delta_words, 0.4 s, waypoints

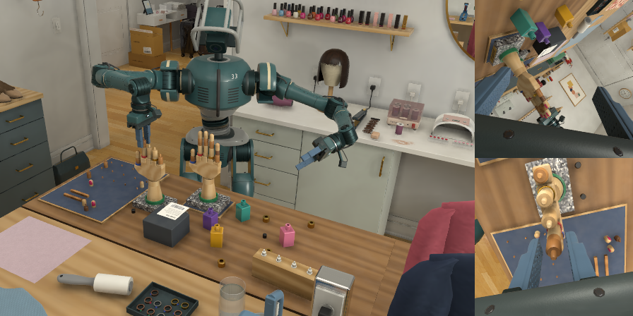R -316 701 1512, 1 100 0, -45 1 -89, 30. L 260 748 1482, -84 38 -40, 3 -70 -72, 100. Base. Camera 960, 1 45 89, 100 -3 0

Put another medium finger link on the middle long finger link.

R left 15 up 28 away 9 tipaway 0 L right 0 tipaway 0 B500500500
